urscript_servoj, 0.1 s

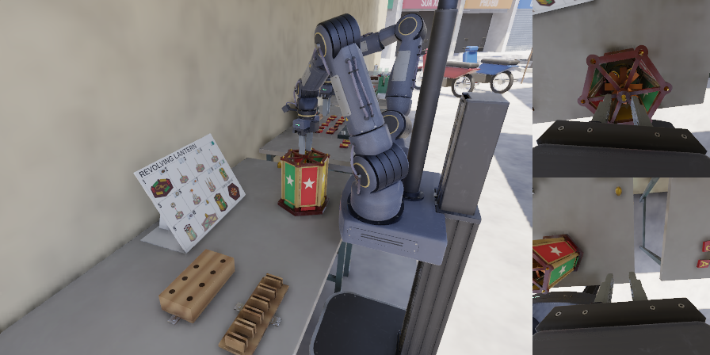R joints 14 0 1 105 -21 72 -7, 354 -352 1132, 0 0 -100, 2 -100 0, 28. L joints -42 34 4 103 -19 59 45, 347 -50 1058, 1 0 -100, -23 -97 0, 35. Torso joints 584. Base. Camera 8 988 1460, 40 -81 -43, -90 -43 -2
servoj([0.2408, -0.0043, 0.0261, 1.8354, -0.3640, 1.2526, -0.1260]) # right
rq_move(191) # right
servoj([-0.7322, 0.5974, 0.0744, 1.7940, -0.3388, 1.0301, 0.7784]) # left
rq_move(173) # left
set_torso([0.584])
set_base([0.000, 0.000, 0.0000])

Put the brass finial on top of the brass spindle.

servoj([0.2489, 0.1190, 0.0163, 1.8091, -0.3781, 1.1572, -0.1315]) # right
rq_move(154) # right
servoj([-0.6973, 0.4967, 0.0695, 1.8274, -0.3281, 1.0860, 0.7362]) # left
set_base([0.000, 0.000, 0.0002])
